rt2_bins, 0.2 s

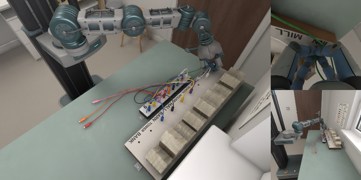R 723 413 803, 43 20 -88, 34 87 36, 6, tips 0 -10 154, 8 0 153, 0 15 156, -16 0 156. Camera 841 -270 1404, -43 41 -80, 74 68 -5

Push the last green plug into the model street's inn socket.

0 128 128 128 128 128 128 242 128 112 135 148 128 140 128 149 140 107 128 140
